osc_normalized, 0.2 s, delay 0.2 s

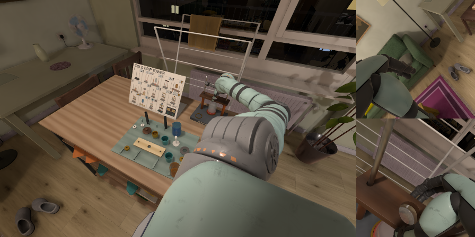R 152 -809 151, 24 -1 -97, -7 -100 -1, 50, tips 13 8 104, 20 71 105, 5 71 105. L 461 318 527, 0 0 -100, -100 0 0, 81, tips 13 10 103, 18 -89 104, 3 -90 105. Base. Head -63 46. Camera 30 -73 698, 31 -62 -72, -89 -46 0

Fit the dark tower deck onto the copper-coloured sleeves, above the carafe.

[-0.001, -0.001, 0.003, 0.000, 0.000, 0.000, -0.37, -0.003, -0.009, 0.000, -0.002, 0.010, 0.001, 0.000, 0.009, 0.001, 0.000, 0.000, 0.000, 0.000, 0.000, 0.000, -1.00, 0.000, 0.000, 0.000, 0.000, 0.000, 0.000, 0.000, 0.000, 0.000, 0.000, 0.000, 0.000, 0.000, 0.000]
